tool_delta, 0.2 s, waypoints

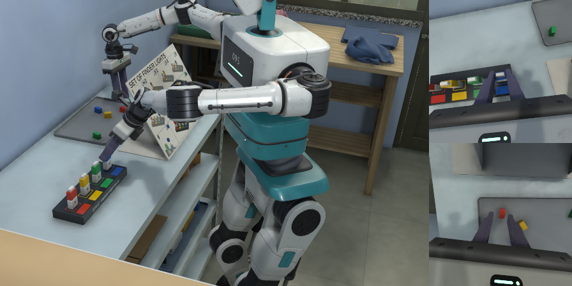R -324 898 1882, 13 99 -5, -40 0 -91, 37. L -301 873 1414, -53 83 17, 31 0 95, 29. Base. Camera 962, 2 50 87, 100 -4 0

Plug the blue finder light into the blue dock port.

R499500501500500500500 L492500512500500500489 B500500500
